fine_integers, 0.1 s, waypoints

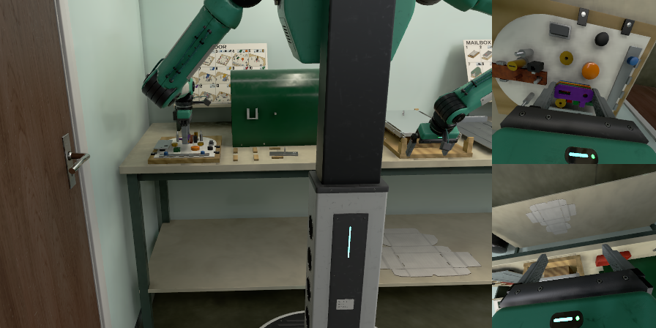R 200 -342 94, 59 0 -81, 0 100 0, 110. L 541 489 60, 0 0 -100, -100 -1 0, 70. Base. Camera -1178 272 532, 95 -1 -32, -2 -100 -1
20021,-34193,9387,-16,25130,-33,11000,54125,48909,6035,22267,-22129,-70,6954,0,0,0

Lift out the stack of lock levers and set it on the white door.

19959,-34185,9410,-14,25126,-33,11000,54125,48909,5835,22196,-22232,-68,5757,1,-13,-1
